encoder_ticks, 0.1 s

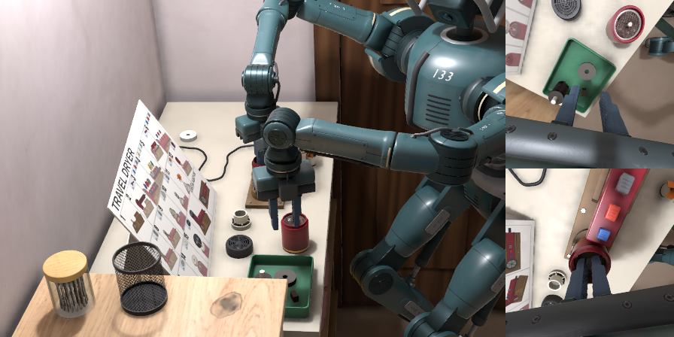R joints 119 24 -120 92 -63 74 144, 480 -105 102, 0 -1 -100, -100 -6 0, 8. L joints 104 31 -94 70 -79 96 -62, 561 193 151, 1 -1 -100, -98 20 -1, 31. Torso joints 277. Base. Camera 1054 1366 1077, -29 -79 -53, -92 39 -7
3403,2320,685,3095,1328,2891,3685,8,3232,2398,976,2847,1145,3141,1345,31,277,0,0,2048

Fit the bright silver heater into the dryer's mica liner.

3402,2321,684,3099,1325,2887,3688,23,3233,2398,976,2848,1145,3141,1345,31,277,0,0,2048
